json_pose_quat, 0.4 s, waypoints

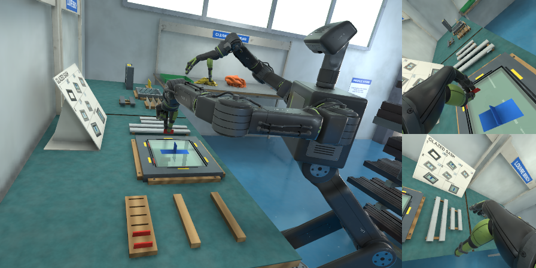R 497 -306 294, 17 0 -99, 99 0 17, 96, tips 15 -12 123, 21 106 124, 4 106 125, -13 107 122, -28 104 102. L 561 -18 105, 3 -7 -100, -41 91 -8, 0, tips 15 -39 124, 24 -54 125, 7 -55 125, -10 -42 56, -22 -41 51. Base. Camera 378 952 454, 5 -94 -34, -98 -10 14
{"right": {"position": [0.497, -0.306, 0.294], "rotation": [0.059, 0.703, 0.706, 0.060], "gripper": 0.096, "thumb": [0.015, -0.012, 0.123], "index": [0.021, 0.106, 0.124], "middle": [0.004, 0.106, 0.125], "ring": [-0.013, 0.107, 0.122], "little": [-0.028, 0.104, 0.102]}, "left": {"position": [0.561, -0.018, 0.105], "rotation": [0.009, -0.209, 0.977, -0.040], "gripper": 0.000, "thumb": [0.015, -0.039, 0.124], "index": [0.024, -0.054, 0.125], "middle": [0.007, -0.055, 0.125], "ring": [-0.010, -0.042, 0.056], "little": [-0.022, -0.041, 0.051]}, "base": [0.000, 0.000, 0.000]}

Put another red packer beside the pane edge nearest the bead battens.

{"right": {"position": [0.497, -0.306, 0.293]}, "left": {"position": [0.567, -0.081, 0.071], "rotation": [0.013, -0.211, 0.976, -0.041], "thumb": [0.016, -0.046, 0.122], "index": [0.023, -0.049, 0.124], "middle": [0.006, -0.052, 0.123], "little": [-0.021, -0.041, 0.051]}}
